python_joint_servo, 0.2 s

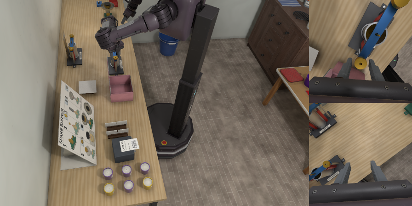R joints 72 45 -89 107 -63 -33 136, 518 -128 1059, 41 10 -91, 13 -99 -5, 50. L joints 62 39 -90 97 -73 -24 -62, 414 151 952, 0 0 -100, -44 -90 0, 42. Torso joints 927. Base. Camera -377 1257 2105, 24 -59 -77, -88 -47 9
right.servo_j([1.254, 0.781, -1.545, 1.867, -1.098, -0.580, 2.374])
right.gripper.move(0.050)
left.servo_j([1.077, 0.688, -1.575, 1.698, -1.281, -0.418, -1.083])
left.gripper.move(0.042)
torso.move(0.927)
base.move(0.000, 0.000, 0.000)

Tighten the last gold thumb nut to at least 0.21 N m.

right.servo_j([1.254, 0.780, -1.545, 1.865, -1.097, -0.578, 2.373])
left.servo_j([1.056, 0.683, -1.547, 1.689, -1.295, -0.430, -0.899])
left.gripper.move(0.036)
